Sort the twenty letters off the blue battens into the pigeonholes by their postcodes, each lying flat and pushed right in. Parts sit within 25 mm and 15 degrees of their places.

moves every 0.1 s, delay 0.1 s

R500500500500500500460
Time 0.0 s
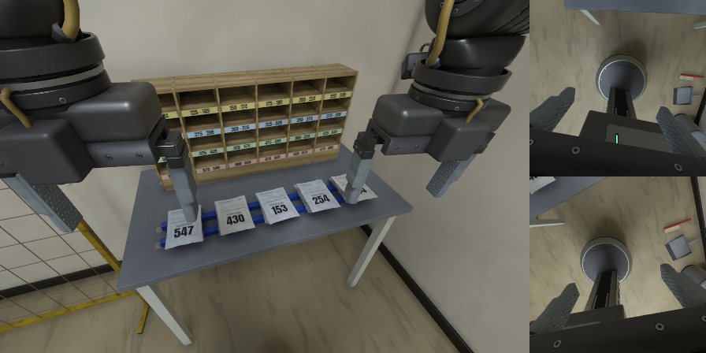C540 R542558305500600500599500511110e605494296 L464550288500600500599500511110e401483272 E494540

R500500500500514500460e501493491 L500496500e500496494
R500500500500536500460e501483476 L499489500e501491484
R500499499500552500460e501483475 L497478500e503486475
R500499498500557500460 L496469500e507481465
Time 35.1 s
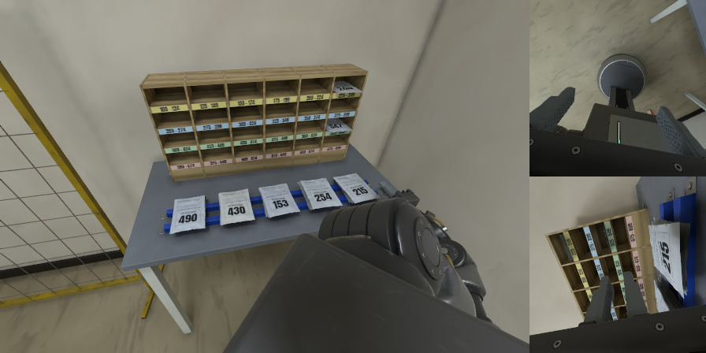C539 R599631396478500598500600500018e593629268 L431536239500600500554500584110e421474173 E443539

hold
R500500500
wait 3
R501500500
hold
hold
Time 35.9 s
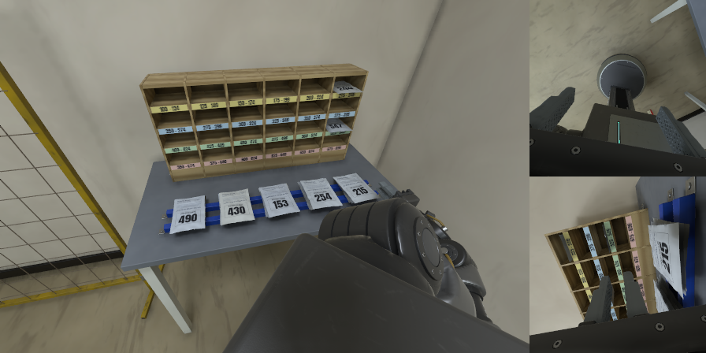C539 R599631396478500598500600500018e593629268 L431536239500600500554500584110e421474173 E443539

hold
R499506500500499500500
R499513500
R498525500500498500500
R498534500500497500500
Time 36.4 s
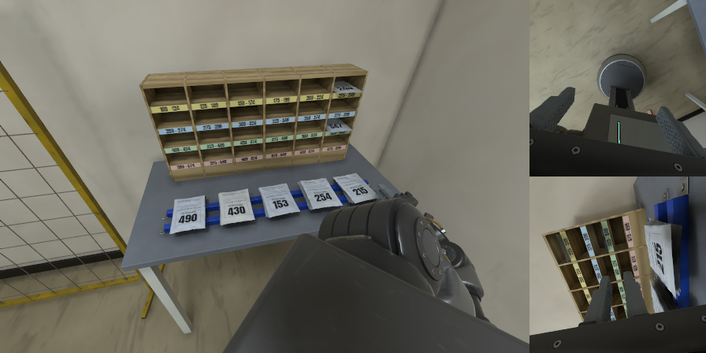C539 R599634396477500597500600500018e593629268 L431536239500600500554500584110e421474173 E443539

R497540500500496500500
R497539501500497500500
R496530506500498500500
R496517511
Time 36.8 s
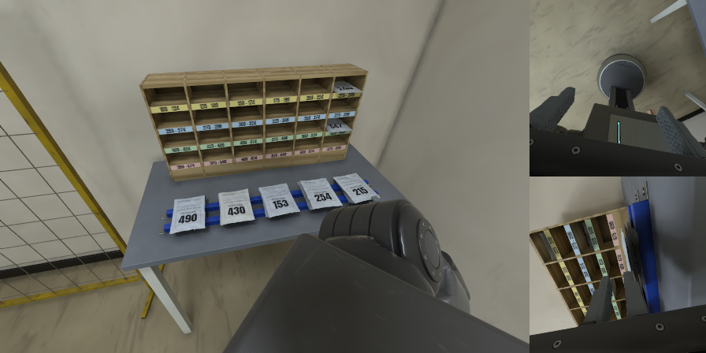C539 R598650396473500596500600500018e591632271 L431535239500600500554500584110e421474173 E443539

R496507513500499500500
R497502510
R498500505
R499499502
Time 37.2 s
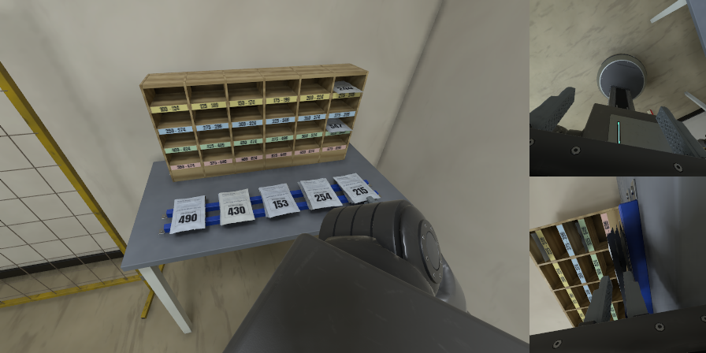C539 R596653401471500596500600500018e591633277 L431535239500600500554500584110e421474173 E443539

hold
R500500500500500500483
hold
hold
hold
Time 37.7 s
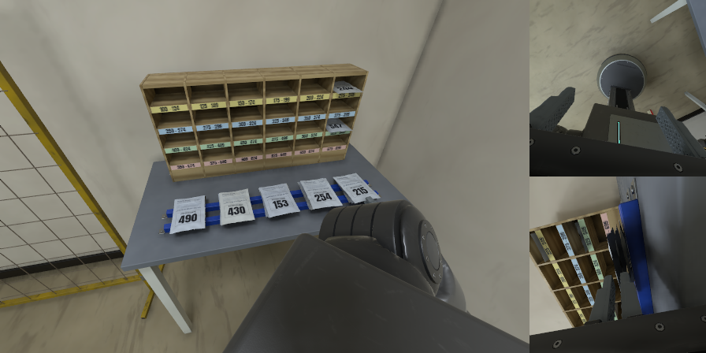C539 R596653401471500596500600500004e591633277 L431536239500600500554500584110e421474173 E443539

hold
hold
R500491499
R500480499
R500464499
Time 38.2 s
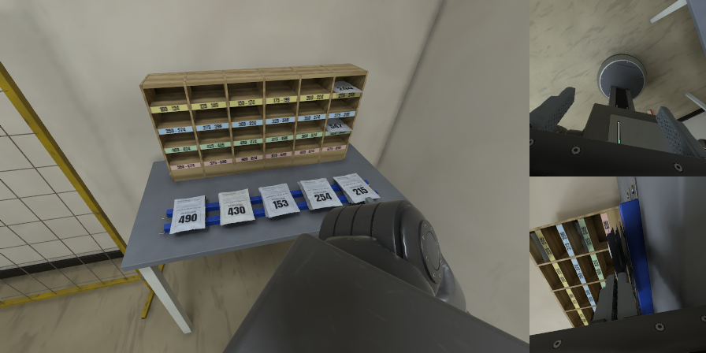C539 R596652401472500596500600500003e591633277 L431535239500600500554500584110e421474173 E443539

R498452500
R490448505502500500500e508491495
R483448511504501501500
R476452517505501501500
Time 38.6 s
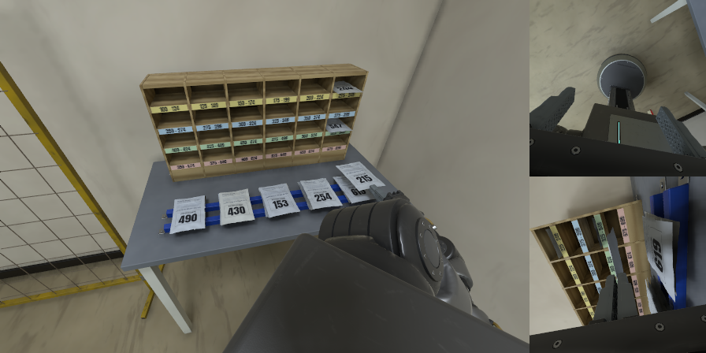C539 R595635401472500596500600500003e594629274 L431536239500600500554500584110e421474173 E443539

R472454521505501501500
R470456523506502501500
R470455523506502502500
R470456522506501502500
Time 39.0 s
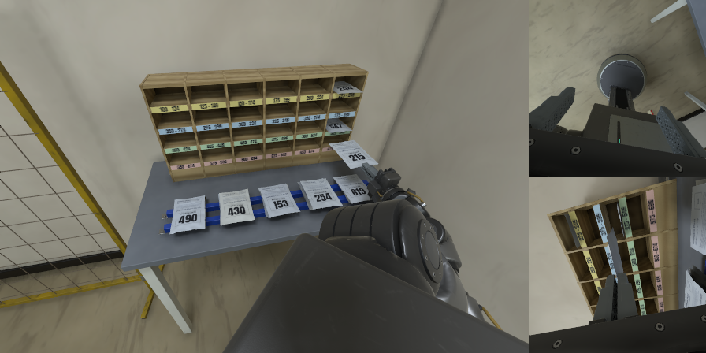C539 R584615409474492596498600507003e593631281 L431536239500600500554500584110e421474173 E443539

R470455522506501501500
R470457521505501501500
R470456522505501501500
R471457521505502502500
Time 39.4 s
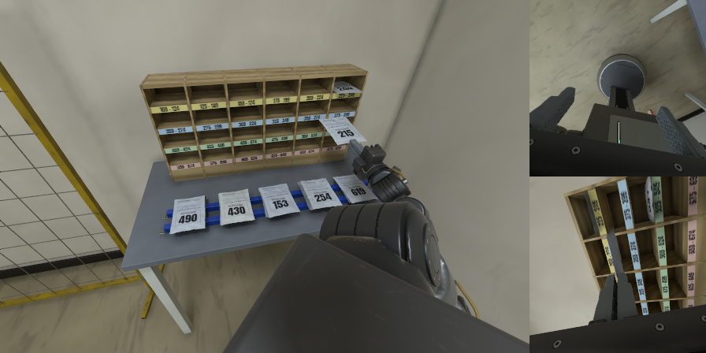C539 R571597418476484596496599515003e591633294 L431536239500600500554500584110e421474173 E443539

R473459520505502502500
R478467516505501501500
R486478510
R493489504
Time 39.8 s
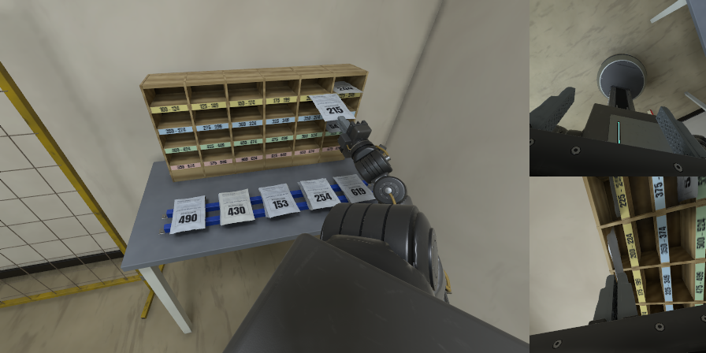C539 R561581427478477595495597522003e587633310 L431536239500600500554500584110e421474173 E443539

R497496501
hold
R500500500
hold
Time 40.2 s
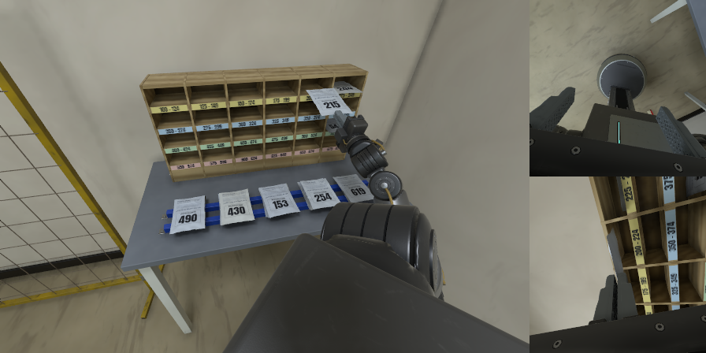C539 R559579428478477595495597523003e586633313 L431536239500600500554500584110e421474173 E443539

R500499503
R498496509498500500500
R495493520494500499500
R493490533490500498500
R491488542488500497500e516461545
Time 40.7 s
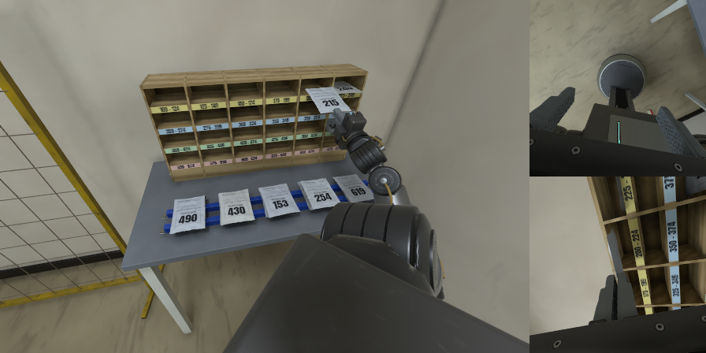C539 R558577432478480595495598519003e588630318 L431536239500600500554500584110e421474173 E443539

R490488545488501497500e512457548
R489493546490501497500e504461545
R490500545493500498500e496470538
R491506542495500499500e491479531
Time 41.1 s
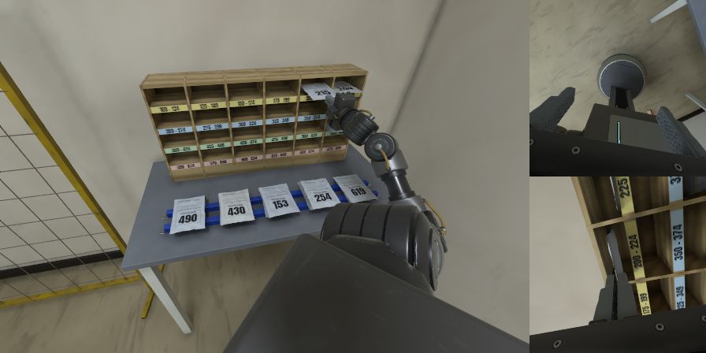C539 R554573450478496597499600504003e592614336 L431536239500600500554500584110e421474173 E443539

R492510538e489487524
R493509530e490491518
R495506520e493493512
R498502510500500500514
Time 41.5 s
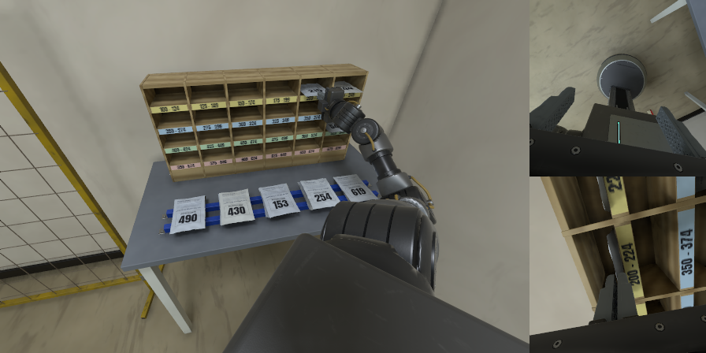C539 R550576466478500598500600500003e588607347 L431536239500600500554500584110e421474173 E443539

R499500504
hold
hold
hold
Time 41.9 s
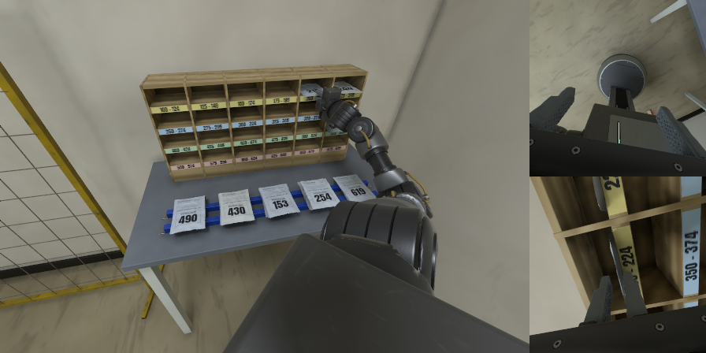C539 R549577469478500598500600500017e587606349 L431536239500600500554500584110e421474173 E443539

hold
hold
R502500491
R504501480
R507506466
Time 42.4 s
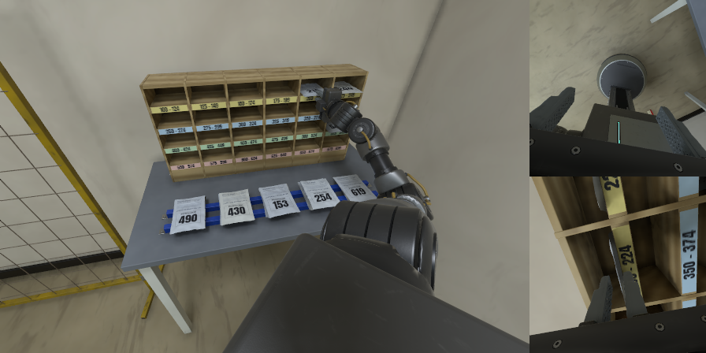C539 R550577466478501598500600499017e587607348 L431536239500600500554500584110e421474173 E443539

R508511456e512524465
R507521453e511528458
R506529453e507530454
R505533455e503531451
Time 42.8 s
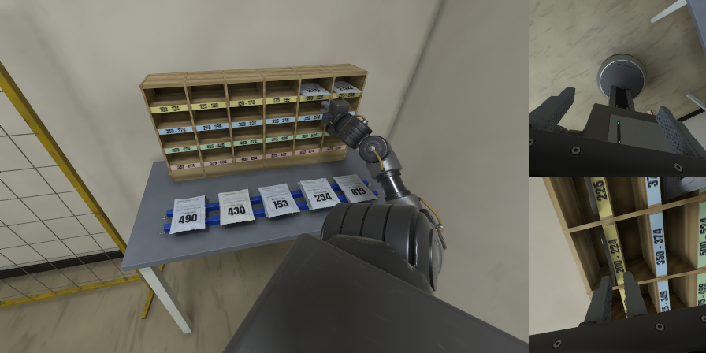C539 R553583449478501598500600500017e591616335 L431536239500600500554500584110e421474173 E443539

R505535454e500530448
R504534455e497527447
R504534455e494524445
R504534455e492522443
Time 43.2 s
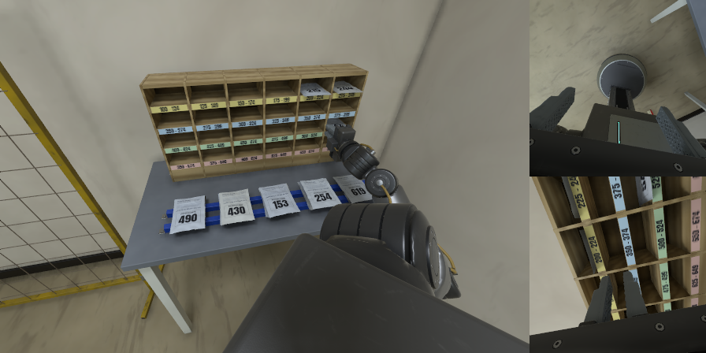C539 R555597430478501598500600499017e592628314 L431536239500600500554500584110e421474173 E443539

R505534455e490519442
R505534455e488516441
R504534455
R504534454
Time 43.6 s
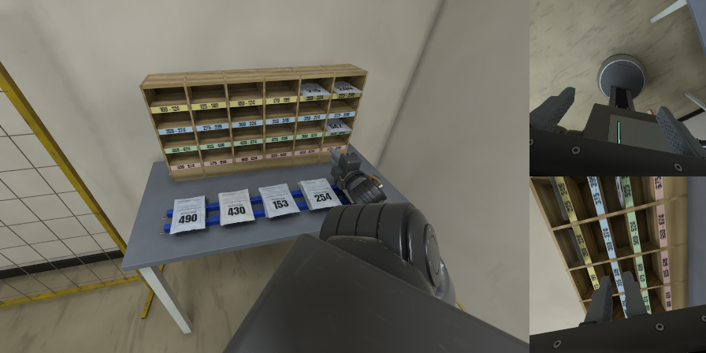C539 R557611412478501598500600499017e588636290 L431536239500600500554500584110e421474173 E443539

R504534454
R504533456
R504531459
R504525467
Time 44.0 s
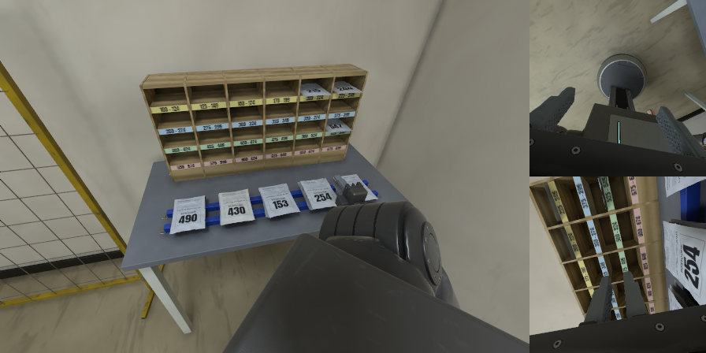C539 R559625393478500598500600500017e580638266 L431536239500600500554500584110e421474173 E443539

R503517477
R501509489
hold
hold
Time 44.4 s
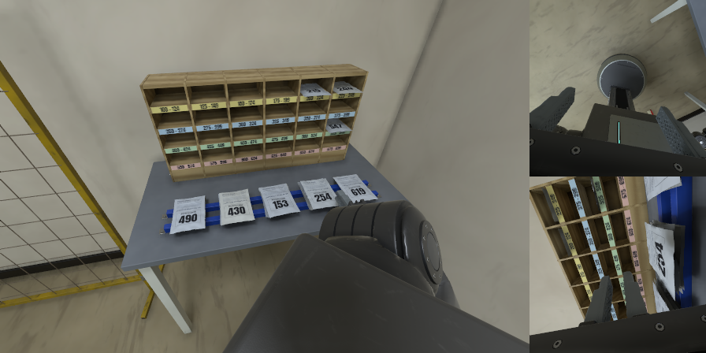C539 R560631385478500598500600500017e576637254 L431536239500600500554500584110e421474173 E443539

hold
hold
R498509500
R497520500500501500500
R494535500500503500500
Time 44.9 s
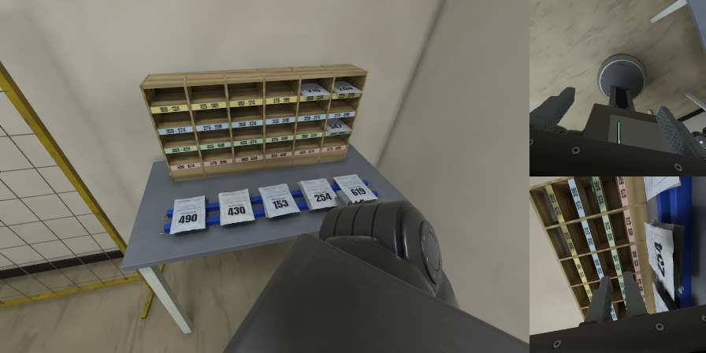C539 R560632385478500598500600500017e575637254 L431536239500600500554500584110e421474173 E443539

R492544501500503500500
R491539506500502500500
R493526511500502500500
R496513512
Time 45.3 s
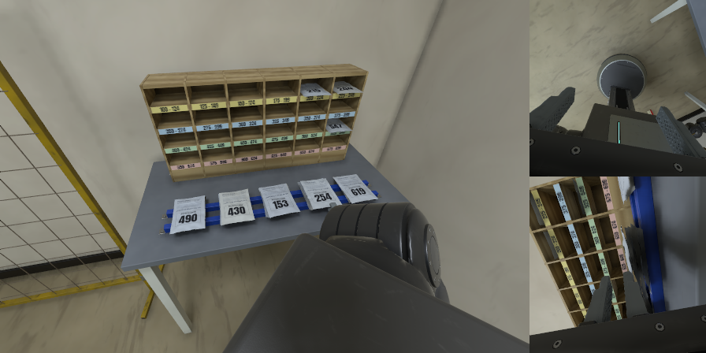C539 R557647386481500598500600500017e566642254 L431536239500600500554500584110e421474173 E443539

R498504510
hold
R499499502
hold
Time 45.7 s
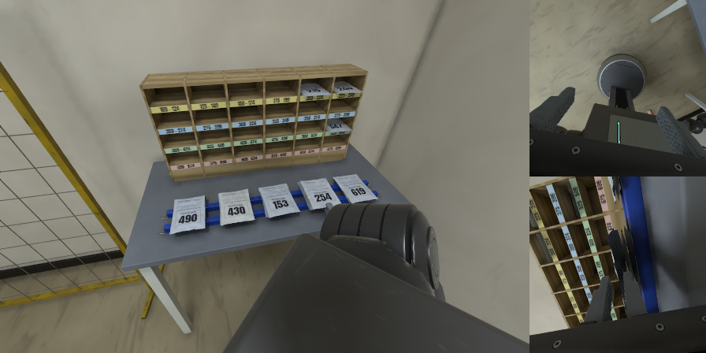C539 R556651390482500598500600500017e564644258 L431536239500600500554500584110e421474173 E443539

R500500500500500500483
hold
hold
hold
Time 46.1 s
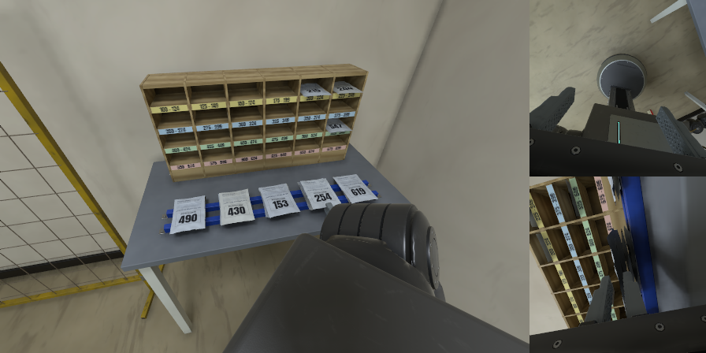C539 R556651390482500598500600500009e564644258 L431536239500600500554500584110e421474173 E443539

hold
hold
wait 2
R500490500
R499479499
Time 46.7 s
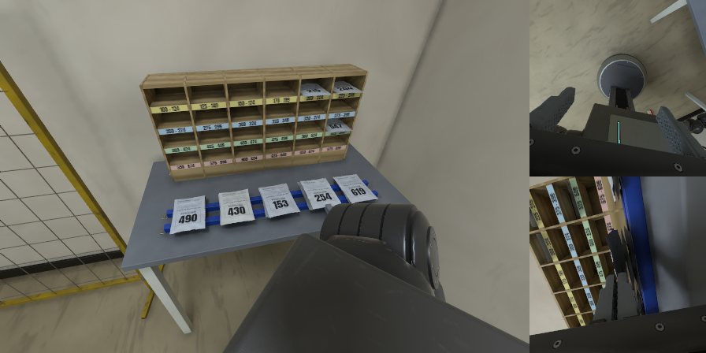C539 R556651390482500598500600500003e564644258 L431536239500600500554500584110e421474173 E443539

R496464498
R489456498
R472459500501499500500
R456469502502499501500
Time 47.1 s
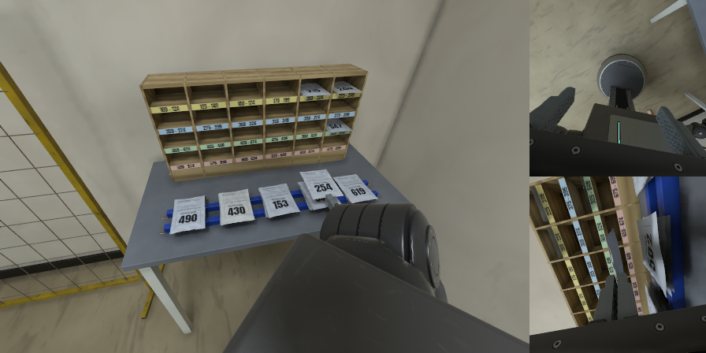C539 R552636389482501598500600499003e566643258 L431536239500600500554500584110e421474173 E443539

R447478503
R444482504502500500500
R444483504502499500500
R443484503502499501500e457512513
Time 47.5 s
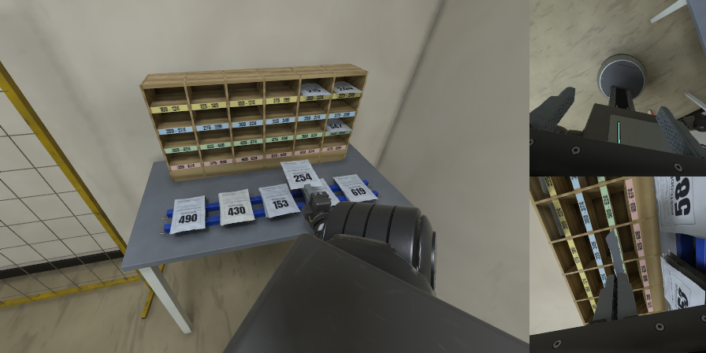C539 R531627390482498598500600502003e553649262 L431536239500600500554500584110e421474173 E443539

R443483503502499501500e466509514
R444484503502499500500e470507516
R445484504e469505518
R444484504501500500500e467504520
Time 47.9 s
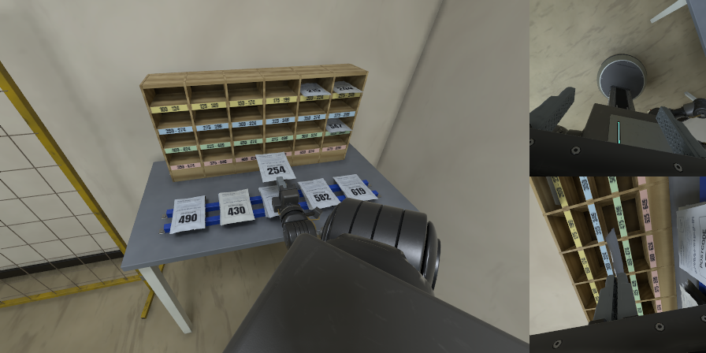C539 R507620392480495598499600504003e537653268 L431536239500600500554500584110e421474173 E443539

R444484503501500501500e466503522
R444484503502499501500e463502522
R444483503e460499522
R445483504e463497525
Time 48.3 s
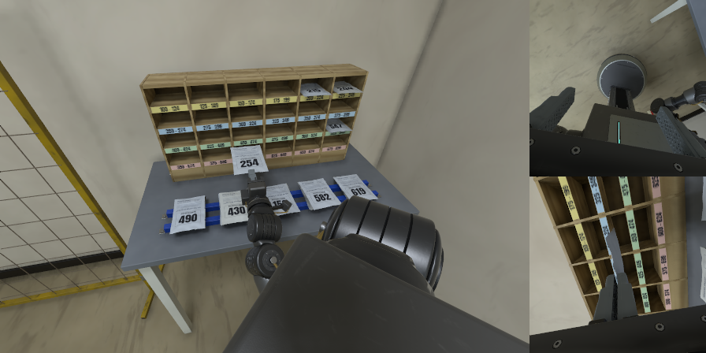C539 R484613393480493598498600506003e523654276 L431536239500600500554500584110e421474173 E443539

R443484503501499500500e463495526
R444484503502499500500e465493526
R444484503e465491526
R444483504501500500500e464488525
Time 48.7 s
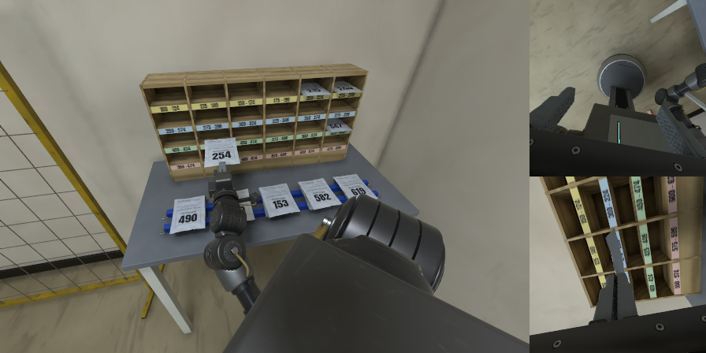C539 R461607394479491597498600508003e507652286 L431536239500600500554500584110e421474173 E443539

R444484504501499500500e464486525
R445484503502499500500e465484523
R446484503e463481517
R448484503501499501500e462479511
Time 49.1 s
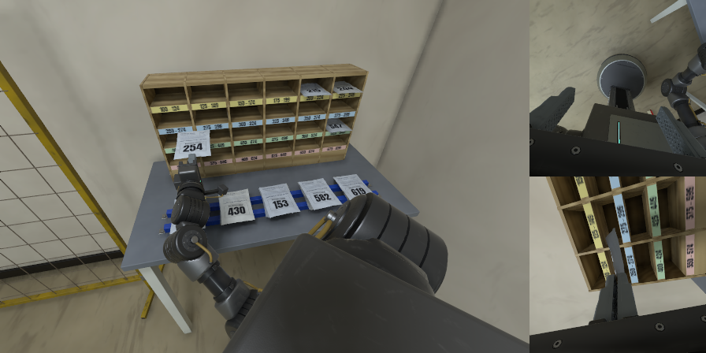C539 R438600395479489597498599511003e493647296 L431536239500600500554500584110e421474173 E443539

R459487502501499501500e470482507
R472492501
R486496501
hold
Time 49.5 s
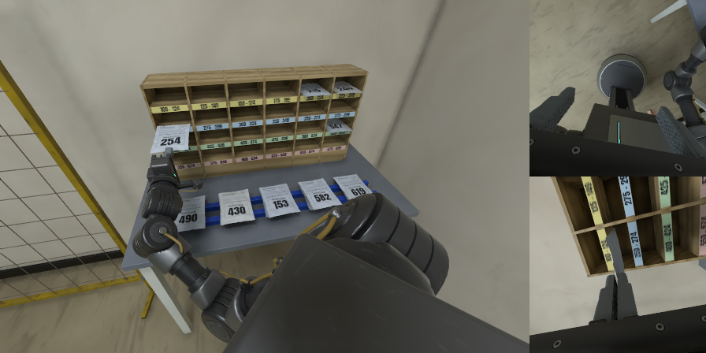C539 R423596396478488597497599512003e480639300 L431536239500600500554500584110e421474173 E443539

hold
hold
hold
R499499507499500499500
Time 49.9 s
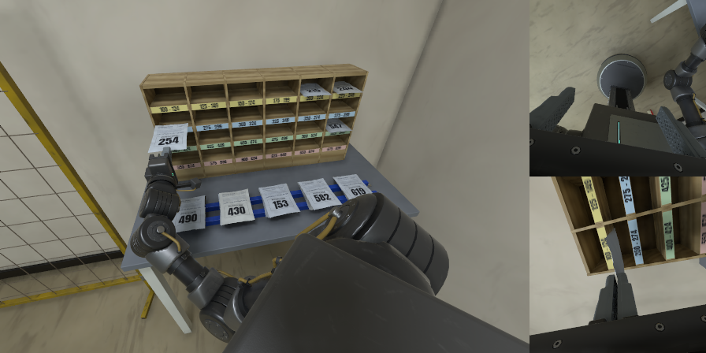C539 R422595396478488597497599512003e479639300 L431536239500600500554500584110e421474173 E443539

R497498516498500499500
R494496529496500499500
R492496538495500499500
R491495545494500499500
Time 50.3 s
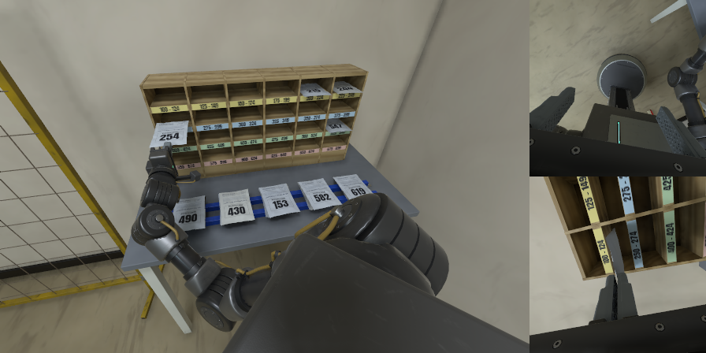C539 R420594405478492597498600508003e476636304 L431536239500600500554500584110e421474173 E443539

R490498547494500499500
R490502547495499499500
R490506544497499499500
R491510540
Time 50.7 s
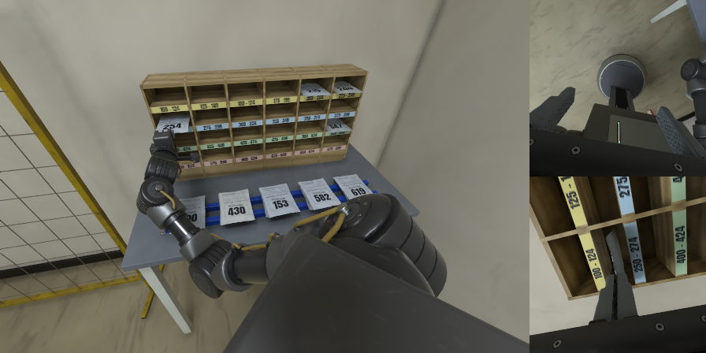C539 R416594424478499598500600501003e471627318 L431536239500600500554500584110e421474173 E443539

R493511535
R495508526
R496504516500500500514
R498501507
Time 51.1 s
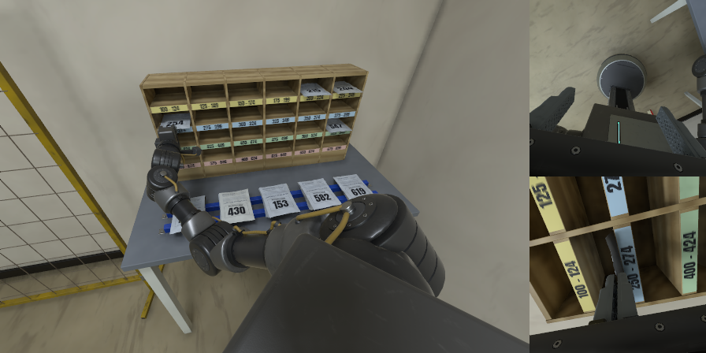C539 R413598437478500598500600500003e470621327 L431536239500600500554500584110e421474173 E443539

hold
hold
hold
hold
R502500491
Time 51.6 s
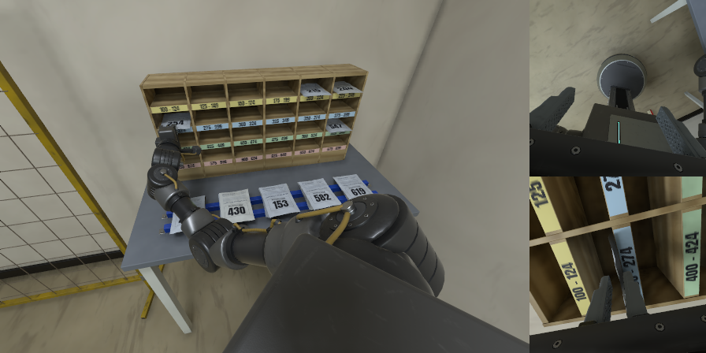C539 R413598438478500598500600500017e469620328 L431536239500600500554500584110e421474173 E443539

R505501481
R508504466500499500500e509522478
R511507456e513528471
R513515451500498500500
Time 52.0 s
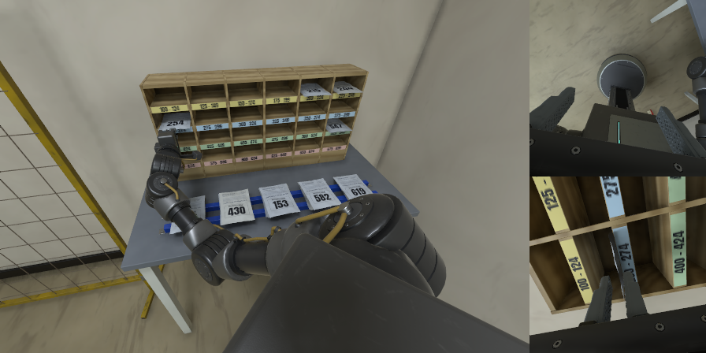C539 R415599428477500597500600500017e471625323 L431536239500600500554500584110e421474173 E443539

R515520451500498500500
R515524451500497500500
R516524451500497501500
R516524451500497500500
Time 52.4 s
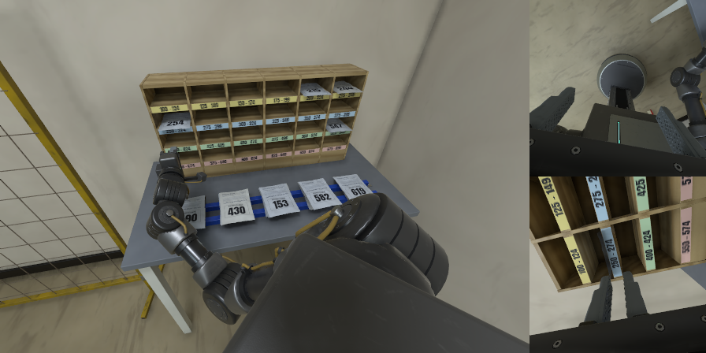C539 R422607408473500596500600500017e479637308 L431535239500600500554500584110e421474173 E443539

R516524452501498500500e533522467
R515524451501497500500e538521475
R515524452500497500500e542519481
R515525451500497500500e539516476
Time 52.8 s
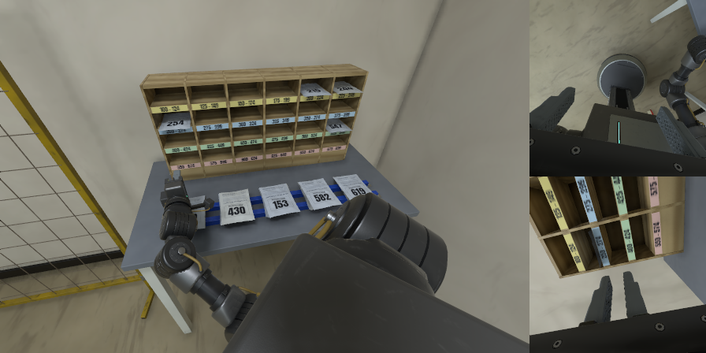C539 R428617388469500595500600500017e492647294 L431536239500600500554500584110e421474173 E443539

R515524452500497500500e537512471
R515524452500497500500e538511476
R514522454e536508479
R512519465501498500500e527505481
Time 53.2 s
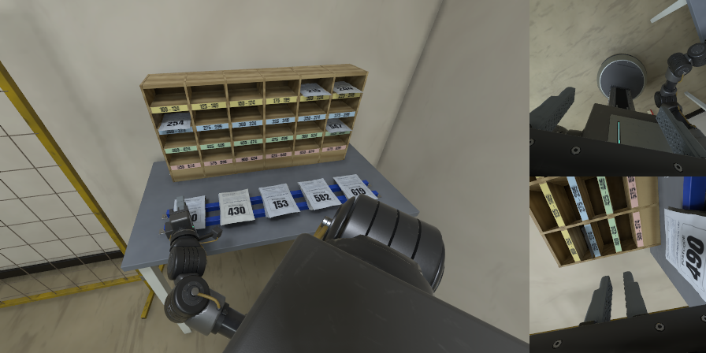C539 R435626369465500594500600500017e508652284 L431536239500600500554500584110e421474173 E443539

R508513476e518502483
R503506488500499500500
R500502495
hold
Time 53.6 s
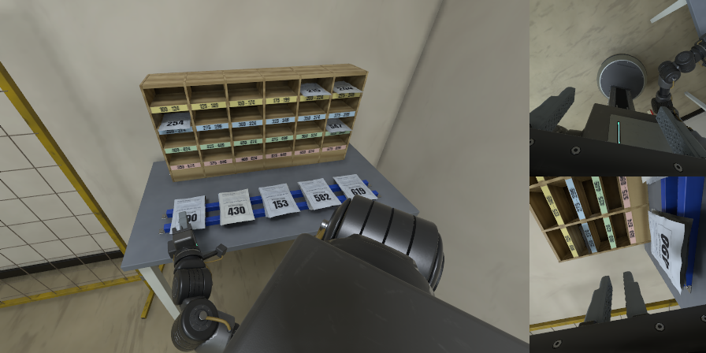C539 R437631360463500593500600500017e517654278 L431536239500600500554500584110e421474173 E443539

hold
hold
hold
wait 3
R500505501500501500500
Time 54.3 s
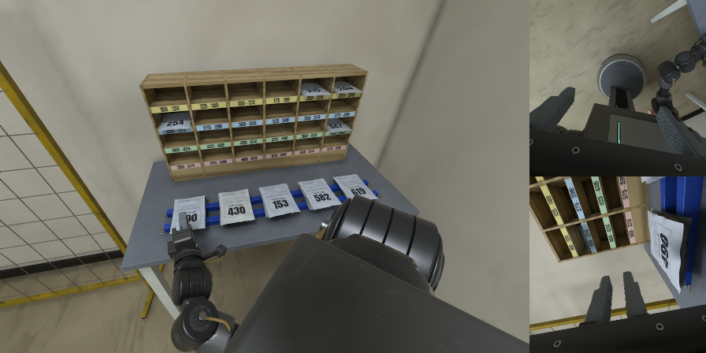C539 R437631360463500593500600500017e517654278 L431536239500600500554500584110e421474173 E443539

R499513500500503500500
R497525499500505500500e496499504
R496534499500507500500e493499508
R497539500500508500500e489499506
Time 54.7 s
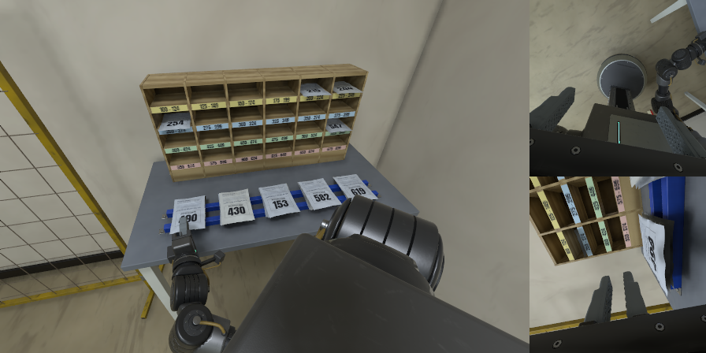C539 R436638360468500595500600500017e516654278 L431536239500600500554500584110e421474173 E443539

R496540500500508500500e485498504
R496529505500506500500e485497506
R496517510
R497508512499502500500
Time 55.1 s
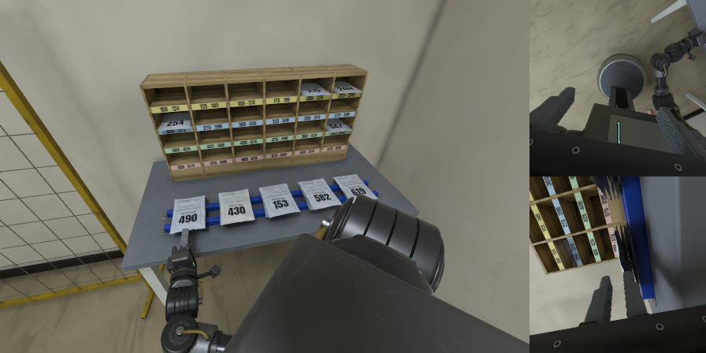C539 R435652361477499597500600501017e511653281 L431536239500600500554500584110e421474173 E443539

R498503511
hold
R500500502
hold
